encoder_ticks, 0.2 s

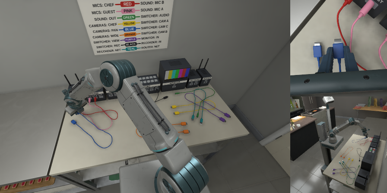R joints -26 54 27 85 -48 26 34, 559 466 65, 30 29 -91, 70 -71 1, 20. Torso joints 588. Base. Camera 1 135 738, 66 -13 -74, -20 -98 0
1757,2659,2358,3018,1497,2343,2431,20,588,0,0,2048

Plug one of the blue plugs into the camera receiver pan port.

1756,2631,2341,3043,1504,2340,2463,0,588,0,0,2048
